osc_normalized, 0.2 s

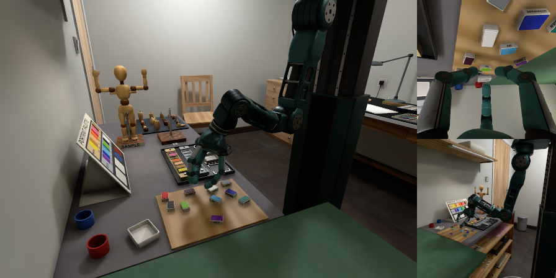R 521 15 865, 57 26 -78, 14 90 40, 37, tips 0 -27 152, 23 13 153, -23 13 153. Base. Camera 795 501 1215, -50 -78 -37, -84 54 -1

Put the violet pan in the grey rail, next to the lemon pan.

[0.036, 0.215, -0.011, -0.182, 0.157, 0.347, 0.49, 0.000, 0.000, 0.000, 0.000, 0.000, 0.000, 0.000, 0.000, 0.000, 0.000, 0.000, 0.000]
